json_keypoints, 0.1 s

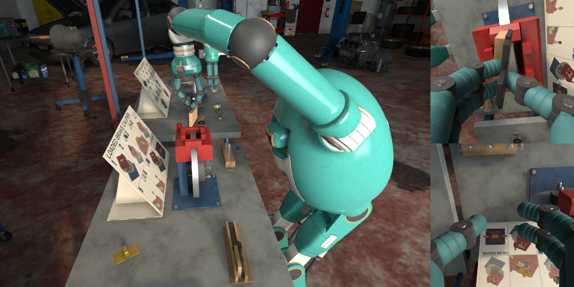R 357 -241 375, 0 0 -100, 0 100 0, 30, tips 0 -24 146, 12 22 146, -12 22 146. L 445 -9 388, -7 2 -100, 96 -25 -8, 0, tips 0 9 145, 12 -7 146, -12 -7 147. Base. Camera 457 784 686, -10 -86 -49, -99 11 -1
{"right": {"points": [357.0, -240.7, 494.5, 357.0, -265.5, 374.5, 357.1, -215.9, 374.5], "thumb": [0.0, -24.1, 145.7], "index": [11.5, 22.5, 146.3], "middle": [-11.5, 22.5, 146.3]}, "left": {"points": [454.1, -11.5, 507.2, 454.9, -11.8, 386.8, 435.6, -6.7, 388.3], "thumb": [0.0, 9.1, 144.5], "index": [11.5, -6.6, 146.3], "middle": [-11.5, -7.0, 146.6]}, "base": [0.0, 0.0, 0.000]}

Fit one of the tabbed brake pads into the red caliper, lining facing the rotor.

{"right": {"points": [357.0, -240.9, 494.3, 357.0, -265.6, 374.3, 357.1, -215.9, 374.3], "index": [11.5, 22.9, 146.3], "middle": [-11.5, 22.9, 146.3]}, "left": {"points": [470.8, -38.6, 488.5, 471.0, -38.9, 368.0, 451.1, -37.8, 369.7], "thumb": [0.0, -12.4, 131.5], "index": [11.5, 11.9, 137.1], "middle": [-11.5, 12.0, 135.6]}}
